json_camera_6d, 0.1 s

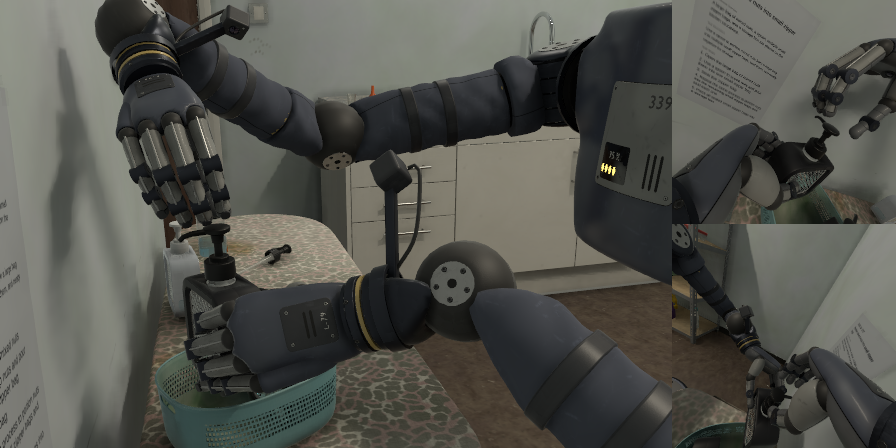R -111 -18 563, 32 94 12, 21 5 -98, 41, tips 15 19 124, 21 75 125, 4 75 125, -12 76 122, -28 78 109. L -92 93 563, -48 24 84, 85 -12 52, 34, tips 15 -21 124, 21 -70 126, 4 -70 125, -12 -70 122, -28 -88 110. Camera 1126, -3 -96 -27
{"right": {"position": [-0.111, -0.018, 0.563], "rotation": [0.923, -0.338, 0.185, 0.213, 0.048, -0.976], "gripper": 0.041, "thumb": [0.015, 0.019, 0.124], "index": [0.021, 0.075, 0.125], "middle": [0.004, 0.075, 0.125], "ring": [-0.012, 0.076, 0.122], "little": [-0.028, 0.078, 0.109]}, "left": {"position": [-0.092, 0.093, 0.563], "rotation": [-0.226, -0.964, 0.142, 0.847, -0.122, 0.518], "gripper": 0.034, "thumb": [0.015, -0.021, 0.124], "index": [0.021, -0.070, 0.126], "middle": [0.004, -0.070, 0.125], "ring": [-0.012, -0.070, 0.122], "little": [-0.028, -0.088, 0.110]}}

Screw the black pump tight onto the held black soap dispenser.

{"right": {"position": [-0.110, -0.016, 0.561], "rotation": [0.880, -0.279, 0.386, 0.424, 0.093, -0.901], "gripper": 0.041, "thumb": [0.015, 0.018, 0.124], "index": [0.021, 0.076, 0.125], "middle": [0.004, 0.075, 0.125], "ring": [-0.012, 0.076, 0.122], "little": [-0.028, 0.078, 0.109]}, "left": {"position": [-0.092, 0.093, 0.563], "rotation": [-0.225, -0.964, 0.141, 0.847, -0.122, 0.518], "gripper": 0.019, "thumb": [0.018, -0.056, 0.112], "index": [0.020, -0.051, 0.120], "middle": [0.004, -0.060, 0.122], "ring": [-0.012, -0.065, 0.121], "little": [-0.028, -0.089, 0.110]}}
